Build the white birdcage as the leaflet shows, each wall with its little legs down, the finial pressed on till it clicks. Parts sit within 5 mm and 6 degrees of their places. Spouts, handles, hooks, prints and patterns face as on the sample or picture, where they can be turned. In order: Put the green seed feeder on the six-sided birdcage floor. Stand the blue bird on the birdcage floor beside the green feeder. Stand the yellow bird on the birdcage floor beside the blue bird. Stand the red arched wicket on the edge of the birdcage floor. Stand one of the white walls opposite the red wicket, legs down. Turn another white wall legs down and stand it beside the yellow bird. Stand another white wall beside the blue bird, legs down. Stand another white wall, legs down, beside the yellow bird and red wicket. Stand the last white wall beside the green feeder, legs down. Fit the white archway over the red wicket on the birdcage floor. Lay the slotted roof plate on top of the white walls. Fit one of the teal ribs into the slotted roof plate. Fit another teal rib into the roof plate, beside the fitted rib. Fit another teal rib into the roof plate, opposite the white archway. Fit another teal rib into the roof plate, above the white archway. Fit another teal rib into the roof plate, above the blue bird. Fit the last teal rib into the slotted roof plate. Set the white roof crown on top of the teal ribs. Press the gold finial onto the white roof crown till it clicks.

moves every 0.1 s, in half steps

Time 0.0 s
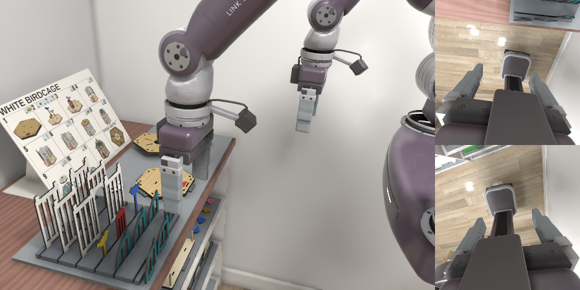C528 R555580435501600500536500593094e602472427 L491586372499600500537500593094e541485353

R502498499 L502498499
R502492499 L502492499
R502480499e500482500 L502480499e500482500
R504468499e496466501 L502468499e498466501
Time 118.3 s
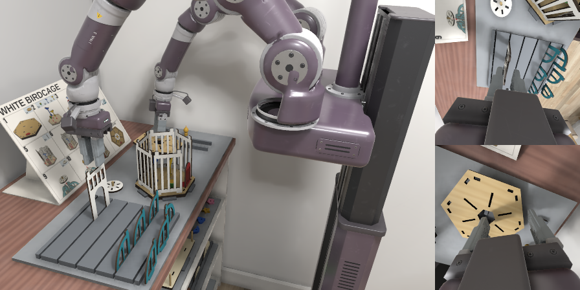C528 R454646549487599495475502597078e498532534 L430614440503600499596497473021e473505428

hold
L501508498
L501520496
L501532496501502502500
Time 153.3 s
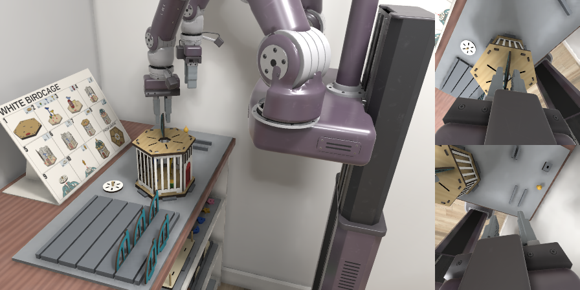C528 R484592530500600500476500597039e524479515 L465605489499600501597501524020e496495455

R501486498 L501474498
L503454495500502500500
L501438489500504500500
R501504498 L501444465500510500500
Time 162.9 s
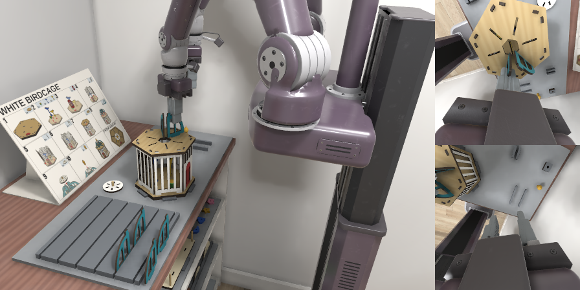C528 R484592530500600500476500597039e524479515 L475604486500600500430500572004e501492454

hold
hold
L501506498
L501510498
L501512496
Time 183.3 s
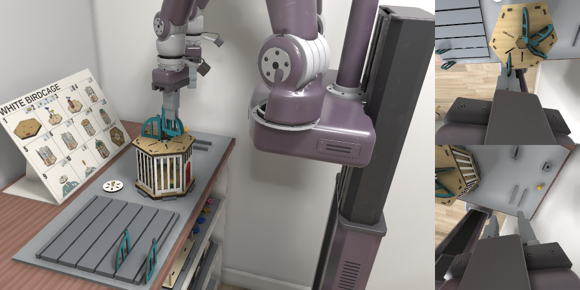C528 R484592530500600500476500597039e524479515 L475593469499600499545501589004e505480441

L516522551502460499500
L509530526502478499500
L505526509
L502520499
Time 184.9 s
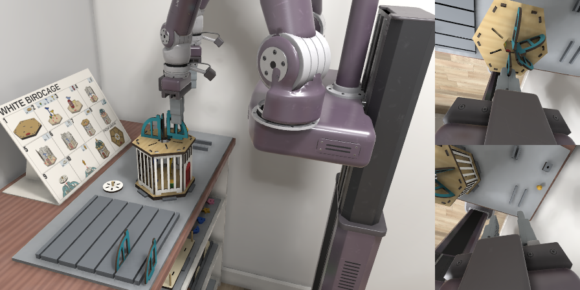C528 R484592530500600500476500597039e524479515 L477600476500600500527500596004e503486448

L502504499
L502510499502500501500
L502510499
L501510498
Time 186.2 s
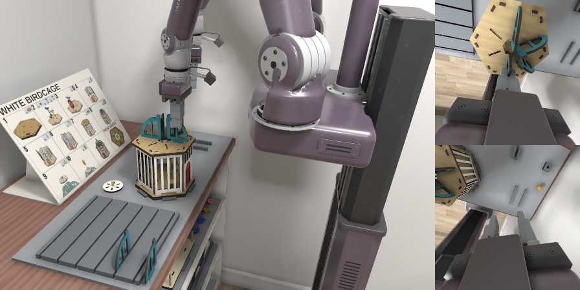C528 R484592530500600500476500597039e524480515 L477603477500600501527500596004e502487449

L501496498
L502500499
L504506499502500499500
L502508499
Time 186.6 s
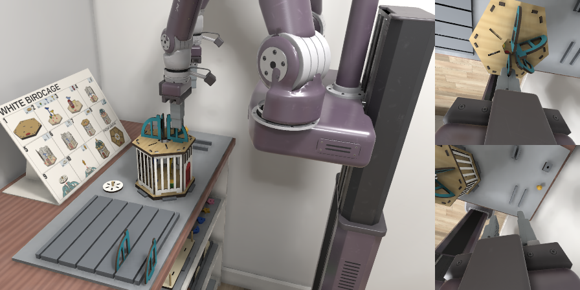C528 R484592530500600500476500597039e524479515 L477604477500600501528499596004e502488449

L501506498
L501506498
L501508498
hold
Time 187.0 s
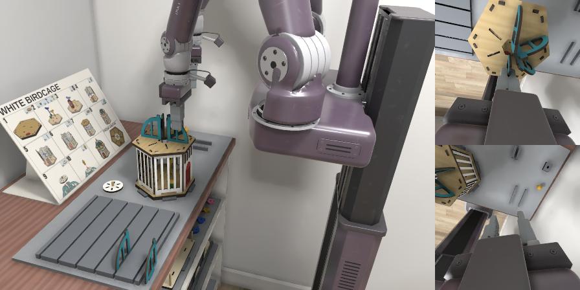C528 R484592530500600500476500597039e524479515 L477605477500600502527499596004e501489450

L501504498
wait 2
L501506498
L501508498
L501512498
L501516498
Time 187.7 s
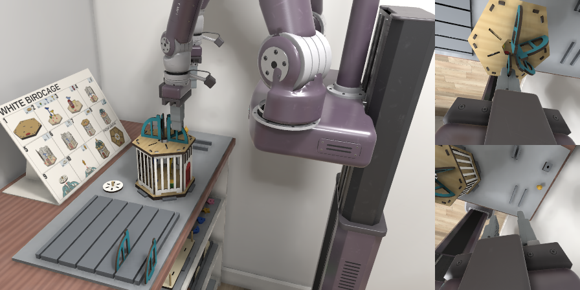C528 R484592529500600500476500597039e524479515 L477605477500600502527499596004e501489450

L501518498
L501522498
hold
hold
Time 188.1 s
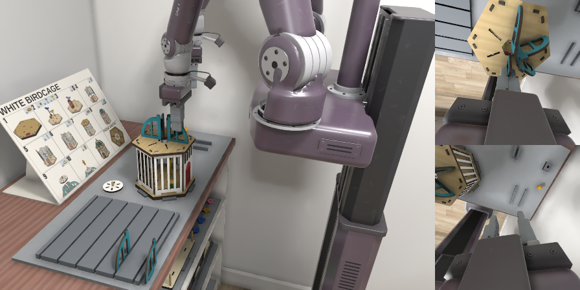C528 R485592529500600500476500597039e524479515 L477606477499600502527499596004e501489450

L501512498
L501508498
L501506498
hold
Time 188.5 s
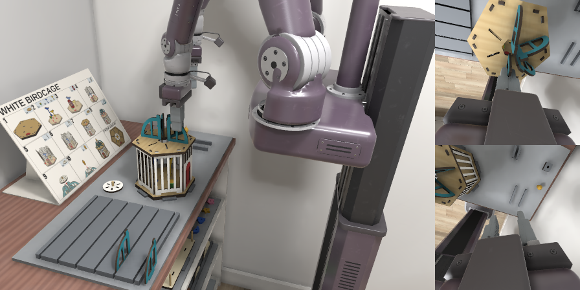C528 R484592530500600500476500597039e524480515 L477606477499600502527499596004e501489450

hold
hold
L501506498500500500516
hold
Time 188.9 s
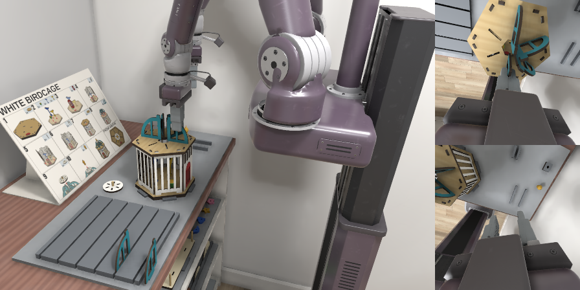C528 R484592530500600500476500597039e524479515 L477606477499600502527499596012e501489450

hold
hold
hold
hold
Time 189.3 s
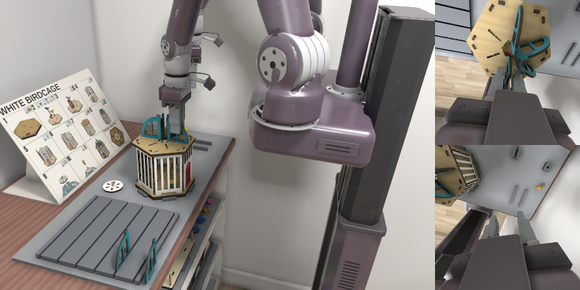C528 R484592530500600500476500597039e524479515 L477607477499600501527499596020e501489450

hold
hold
L501488498
L501474498
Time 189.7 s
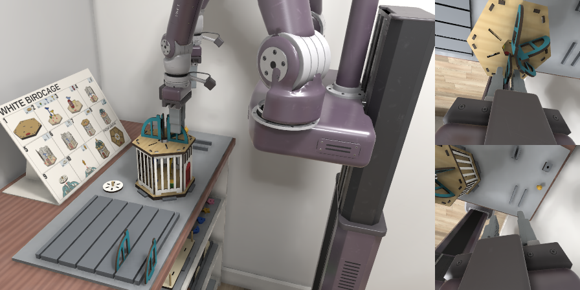C528 R484592530500600500476500597039e524479515 L477606477499600501527499596020e501489450

L501452496500498500500
L501436487500494500500
L499442461500480500500
L496460435500466500500
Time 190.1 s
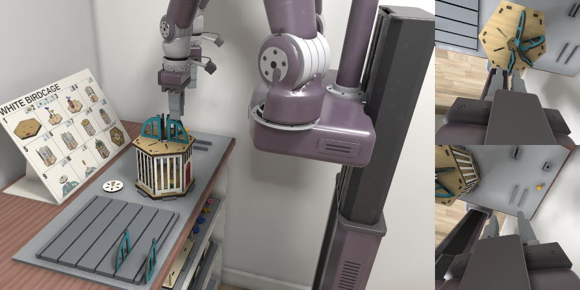C528 R484592530500600500476500597039e524479515 L477594473499600502520498598020e505481443

L493492417499456498500
L493522407498452499500
Re498500501 L494536404498450499500e482512464
L496540404498448501500
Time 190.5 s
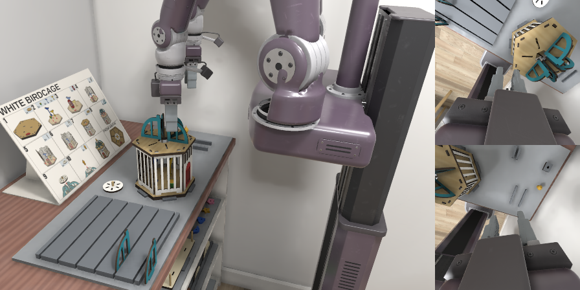C528 R484592529500600500476500597039e524479515 L475597454500600502486498599020e503479434

L496540404498448501500
L496540404498450501500
L496540404498450501500
L494540404498448501500
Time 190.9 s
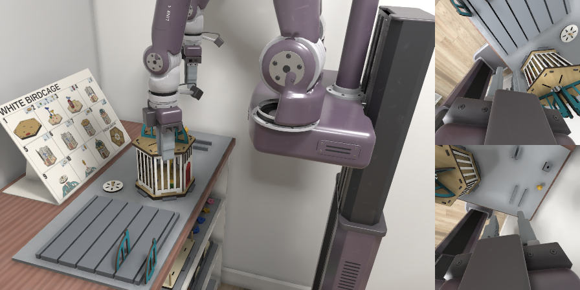C528 R484592529500600500476500597039e524479515 L474606433500600501450499586020e496483424

L496540404498448501500
L496540404498448501500
L496540404498450501500
L496542404498450501500
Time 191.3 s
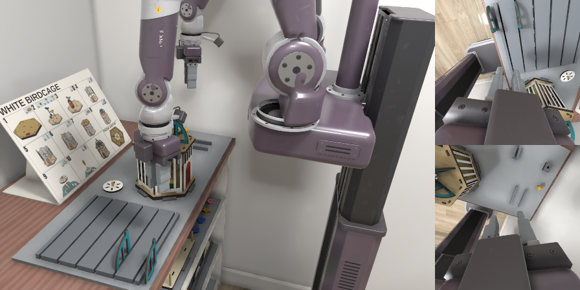C528 R484592529500600500476500597039e524479515 L472615413500600501421499561020e489490411

L496542404498450499500
L497542407496450499500
L499544421496458501500
L499544442498468501500
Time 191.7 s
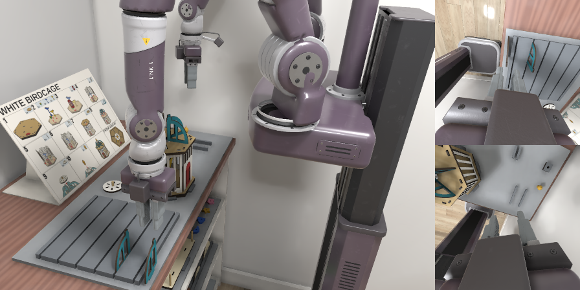C528 R484592529500600500476500597039e524479515 L471624393500600500404500529020e483499396

L498536469498482501500
Re498500501 L501526489e502528493
L502514499e504516499
Le502506499
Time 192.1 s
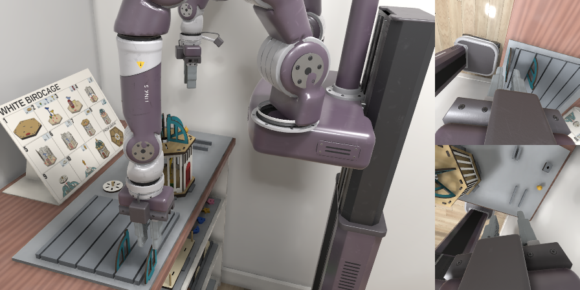C528 R484592529500600500476500597039e524479515 L471631389500600500402500522020e481505393

L502498499
hold
hold
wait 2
L501498502
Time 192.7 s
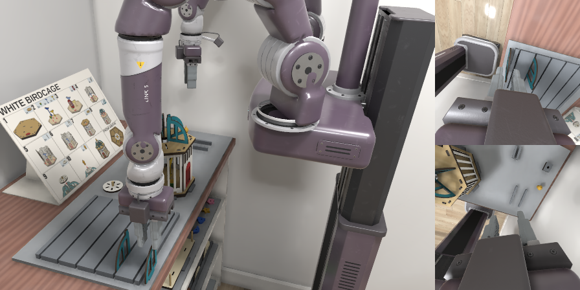C528 R484592529500600500476500597039e524479515 L471631389500600500402501522020e482505393

L501498504
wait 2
L502498499
hold
L502504499
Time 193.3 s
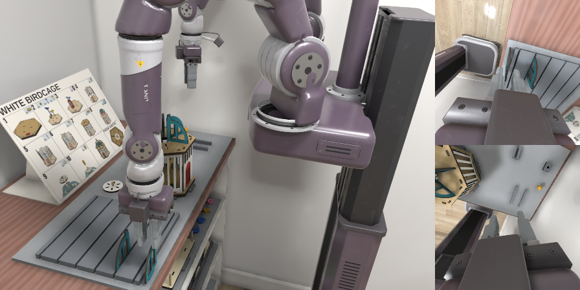C528 R484592529500600500476500597039e524479515 L471630389500600499402500522020e482505393

L502516501501500502500
L502528501
L502536501501502502500e476534494
Re500500500 L502536501e469534492
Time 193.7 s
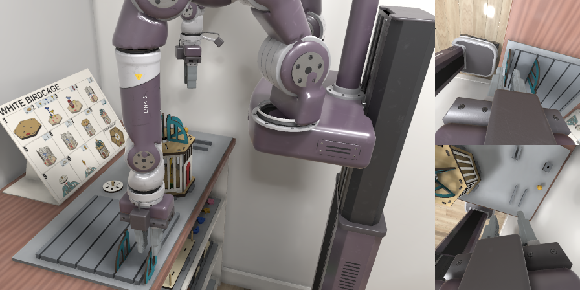C528 R484592529500600500476500597039e524479515 L471636390499600500403499522020e479510392

L502530499e474530495
L502518499
L502506499
hold
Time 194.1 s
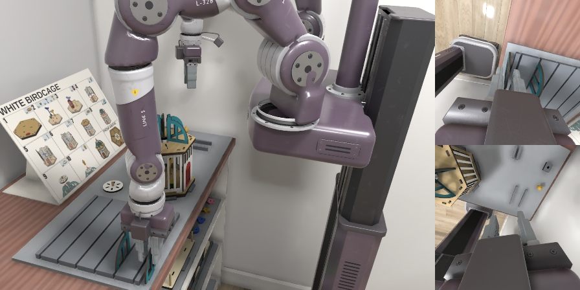C528 R484592529500600500476500597039e524479515 L471641389499600500403499523020e475515391

hold
L501498502500500500480
hold
hold
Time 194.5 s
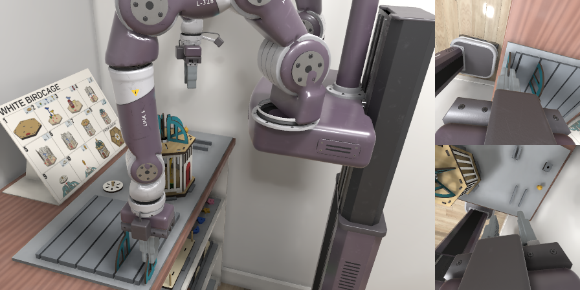C528 R484592529500600500476500597039e524479515 L471641390499600500403499523004e475515391

hold
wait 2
L502486499
L503470503
Re502500499 L501452518500504500500e503454520
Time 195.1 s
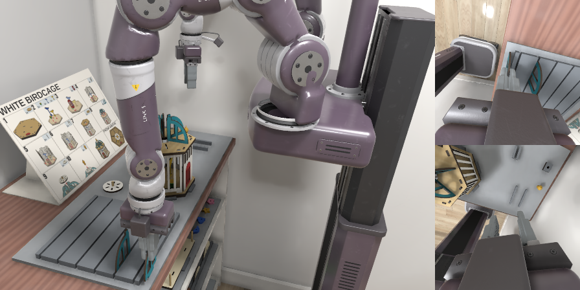C528 R484592529500600500476500597039e524479515 L471638390499600500403499523004e476512392

L497440540500508500500
L493440566500512500500
L492444585499516498500
L490446592499518498500
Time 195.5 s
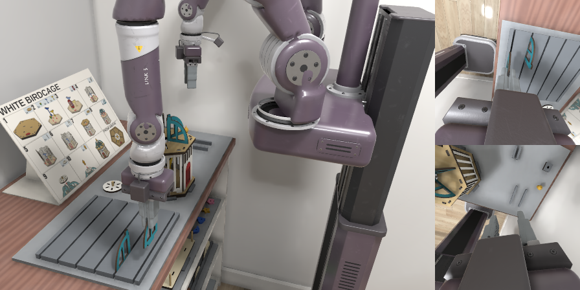C528 R484592529500600500476500597039e524479515 L469626403499600500405499531004e478500404

L490448590500518500500
L493460571500516500500
L495472551499510498500
L497476540499508498500
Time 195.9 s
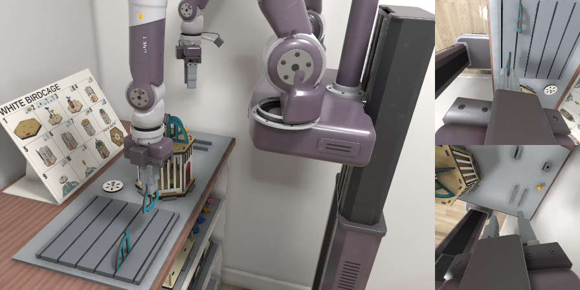C528 R484592530500600500476500597039e524479515 L467617419499600499409500542004e482492417

L497476540502508499500
L496474547502510499500
L495464566500514500500
L491452586500516500500
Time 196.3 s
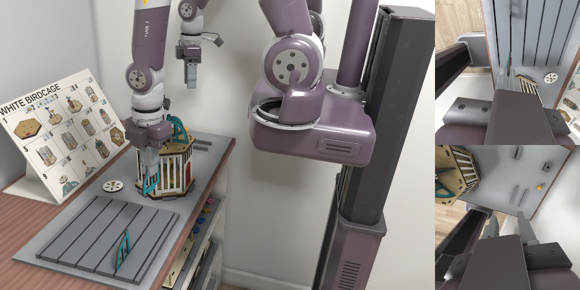C528 R484592529500600500476500597039e524479515 L466611430499600499413500549004e486487425

L491446594502518499500
L491446594502518499500
L491448594502518499500
L489448594502520499500
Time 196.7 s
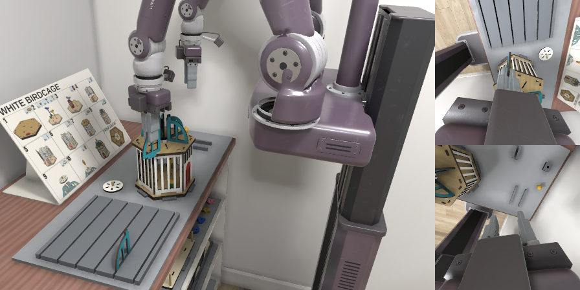C528 R484592530500600500476500597039e524479515 L463599451499600499420500560004e494482434

L489450594501520498500
L491464588501518498500
L493500571502514499500
L494530547502510499500
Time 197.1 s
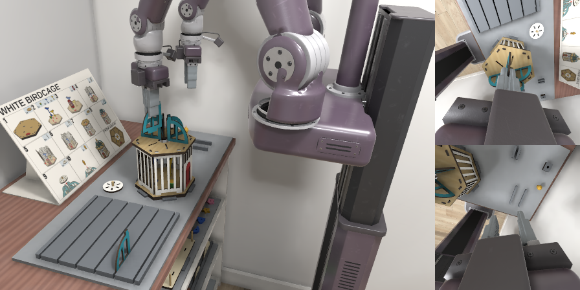C528 R484592530500600500476500597039e524479515 L461593470500600499429501570004e496483442

L498536521
L499528502
L501522496
L501514498501500502500
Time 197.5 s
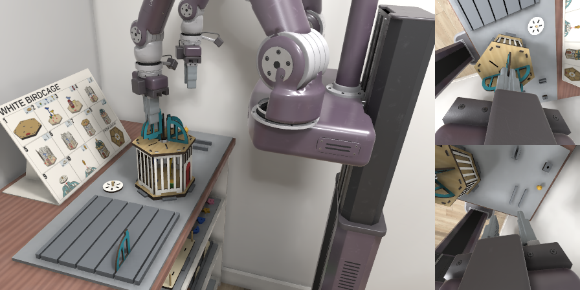C528 R484592530500600500476500597039e524479515 L461600473501600500430500572004e493488446

L501506498
hold
hold
hold
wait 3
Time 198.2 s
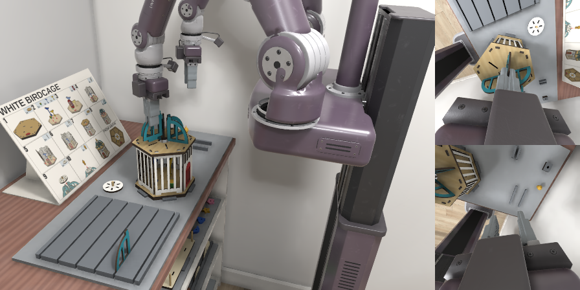C528 R484592530500600500476500597039e524479515 L461601473500600500431500572004e493488446

hold
L501504498
L501508496
L501510496501500502500
L501510498
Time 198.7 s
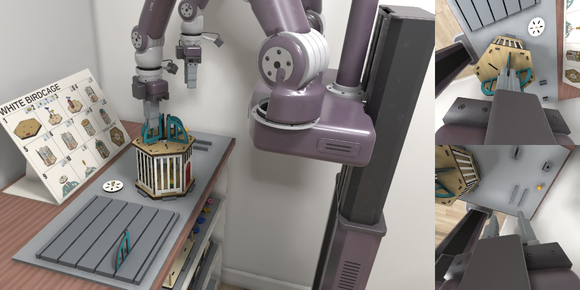C528 R484592530500600500476500597039e524479515 L460602472500600500431500572004e492489447

L504508499
L502506499
L501504498
L501504498
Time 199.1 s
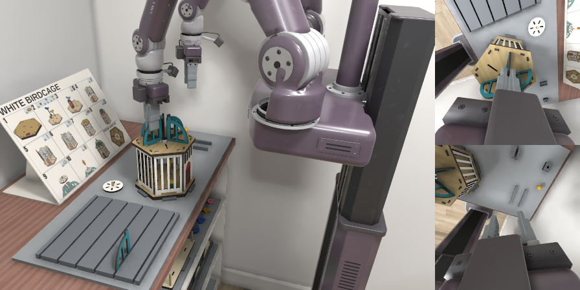C528 R484592530500600500476500597039e524479515 L461604472499600500431499572004e492490447

L501504498
hold
hold
L501506498
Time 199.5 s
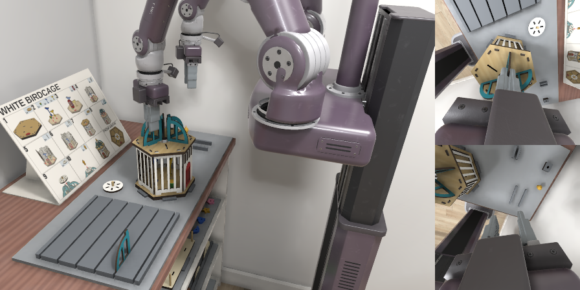C528 R484592530500600500476500597039e524479515 L461605472499600500431499572004e492490447

L501510498
L501512498
L501512498
hold
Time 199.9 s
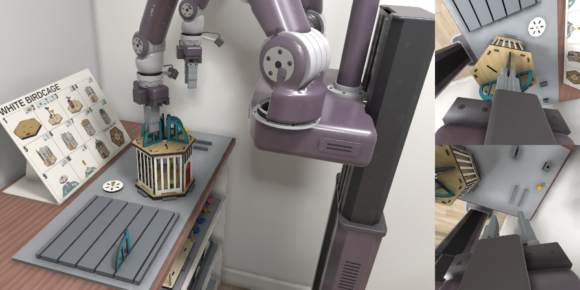C528 R484592529500600500476500597039e524479515 L460605472499600500431499572004e491491448

hold
L501506498
L501502498
L503500497
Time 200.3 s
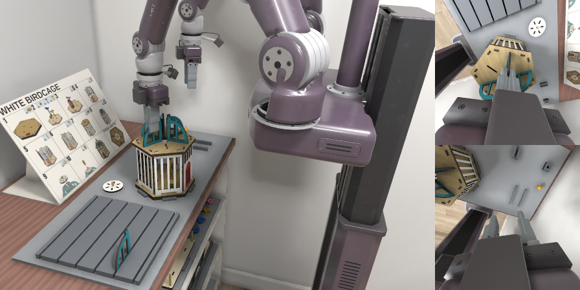C528 R484592530500600500476500597039e524479515 L460605472499600500430499572004e491491448

hold
hold
L501500498500500500516
hold
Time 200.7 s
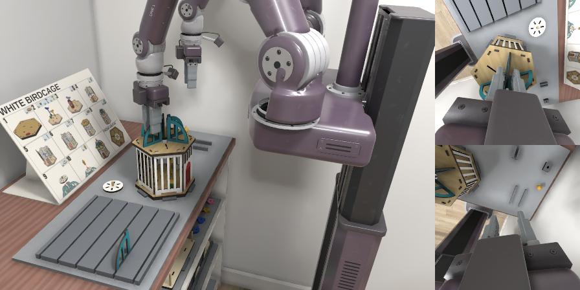C528 R484592530500600500476500597039e524479515 L461606472499600500431499572020e491491448

hold
hold
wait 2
L503488497
L501472498
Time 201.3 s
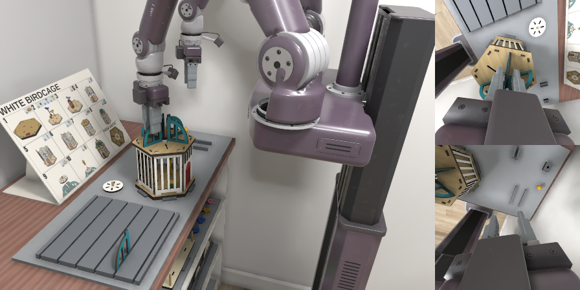C528 R484592530500600500476500597039e524479515 L461605472499600500431499572020e492490447

L501450496
L500436485500498500500
L499446459500492500500
L496468433500486500500
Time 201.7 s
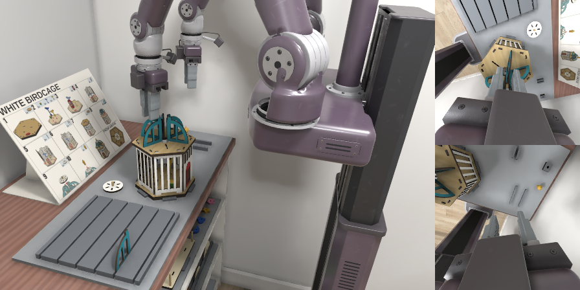C528 R484592530500600500476500597039e524479515 L460593468499600501429499570020e496483441

L493500417499484498500
L493530408499482498500
L495544406500482500500
L495546406498482501500
